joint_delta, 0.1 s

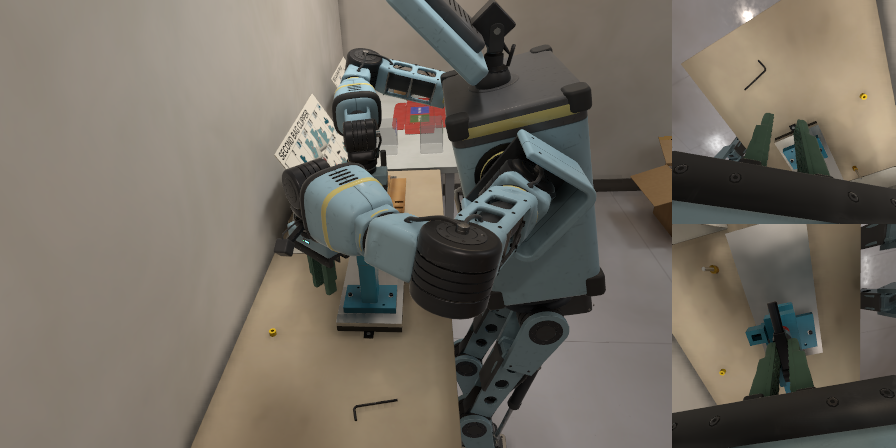R joints 119 12 -101 114 -77 76 9, 318 13 241, -1 1 -100, -100 -1 1, 11. L joints 137 70 -115 122 -76 90 -80, 363 339 291, 0 0 -100, 77 -64 0, 25. Torso joints 499. Base. Camera 174 1039 851, 18 -84 -52, -98 -15 -11

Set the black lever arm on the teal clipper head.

R496502498502497496494513 L502501501501500501500500 B500500500
